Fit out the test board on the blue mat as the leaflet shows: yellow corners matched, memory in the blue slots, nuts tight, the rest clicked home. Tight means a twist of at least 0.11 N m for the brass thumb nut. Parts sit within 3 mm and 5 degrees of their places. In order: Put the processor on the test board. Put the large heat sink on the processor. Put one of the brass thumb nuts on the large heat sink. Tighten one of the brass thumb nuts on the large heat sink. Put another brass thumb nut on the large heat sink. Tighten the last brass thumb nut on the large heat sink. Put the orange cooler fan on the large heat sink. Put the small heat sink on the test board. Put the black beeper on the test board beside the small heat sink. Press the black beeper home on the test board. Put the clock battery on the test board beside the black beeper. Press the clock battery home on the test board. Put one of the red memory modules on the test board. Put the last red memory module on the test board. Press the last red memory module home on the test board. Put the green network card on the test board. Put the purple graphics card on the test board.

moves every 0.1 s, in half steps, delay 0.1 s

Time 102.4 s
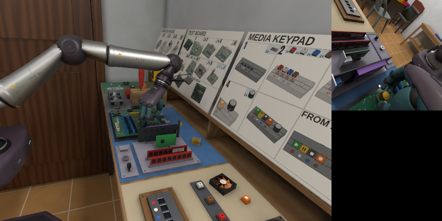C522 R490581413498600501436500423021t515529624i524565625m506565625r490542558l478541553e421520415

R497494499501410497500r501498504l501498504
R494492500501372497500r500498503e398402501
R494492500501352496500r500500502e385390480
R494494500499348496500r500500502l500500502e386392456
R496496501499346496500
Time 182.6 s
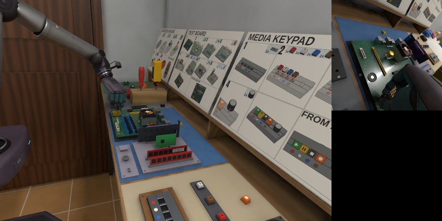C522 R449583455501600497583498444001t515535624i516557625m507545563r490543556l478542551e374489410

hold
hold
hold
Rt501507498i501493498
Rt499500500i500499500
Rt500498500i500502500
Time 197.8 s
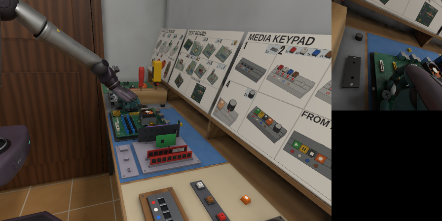C522 R462590458503599514598500482015t518526607i518566609m506545565r490542558l479541552e378488406

Ri499501499m500499506r500500503l500500503
R499496498496500501500t500502500i499500499m500499507r499500504l500499503
R499492498492500502500m500500505r500498506l500500503
R497488499486500502500m500500503r500498504
R497486499480500504500m500500502r500499503l500500502
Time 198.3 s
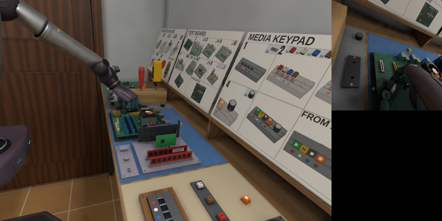C522 R462590458502599511598500482013t518527606i517567608m506543572r490541564l478540557e378488406

R497488499480500504500
R497490499484500503500r500500501
Rl500500501
hold
hold
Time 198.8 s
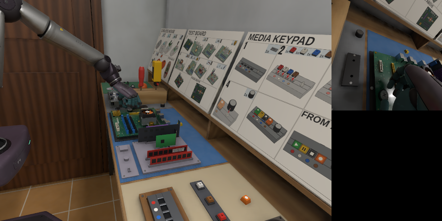C522 R461588458500600500598500482012t518528606i517567608m506543574r490540566l478540558e379489408

Rt500505500i501495500l501499501
hold
R499498498i501495500
Ri500495500
Rt500501500i500495500
Rt500502500i501495500
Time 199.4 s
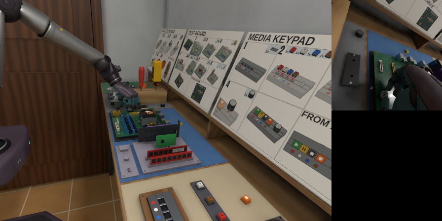C522 R461588458500600500598500482004t518533607i518561608m506543574r490540566l479539560e379489408

Rt500503500i501495500
Rt500503500i501495500
Rt500503500i500495500
Rt500503500
Rt500503500
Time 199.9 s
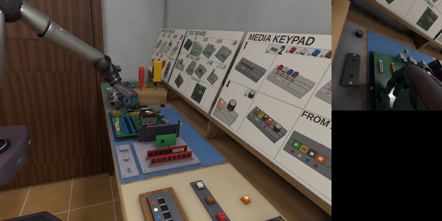C522 R461588458500600500598500482000t518536607i519553608m506543574r490540566l479539560e379489408

R499502498t500504499i500499499
R499508498t500505499
R499514496t500500499
R499520496t500501498i500497498m500500499r500500499l500500499
R499520496t500501499m500500497r500500497l500500498
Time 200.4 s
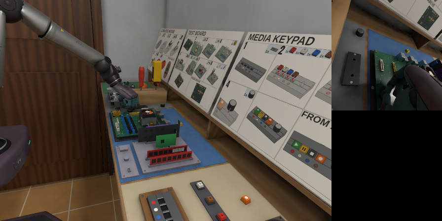C522 R462589458500600500598500482000t518539606i519552608m506543574r490540566l479539560e379490409

R497522497t501509496i502491496l500500497
R497522497t502515492i503486492m500500497r500500497
R497520497t503518489i504484489m500500497r500500497l501501498
R497512497m500500497r500500497l501501498
R497504497m500500497r500500497l501501498
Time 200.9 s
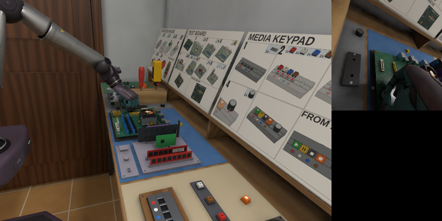C522 R462590458501600501598499482000t517540605i520550606m507543569r490540561l479540556e379490409

R497496497m500500497r500500497l500500498
R497488497m500500497l500500498
R497472497m500500497r500501498l500500498
R497456499m500501498l500501498
R497454499t503518488i504484488m500501498r499501499
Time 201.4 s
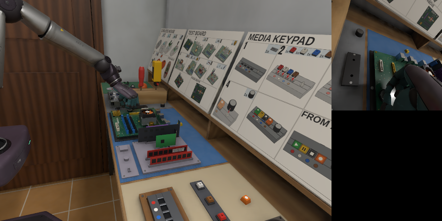C522 R462588458500600500598500482000t517540606i519550607m507544564r491541558l479540552e379489408

R499464498r499501499l500501499
R499478498m500501499l500501499
Rr500501499
Rt503516489i503485489m500501499r500501498l500501499
Rt502511493i502490493m500501497r500501498l500501498
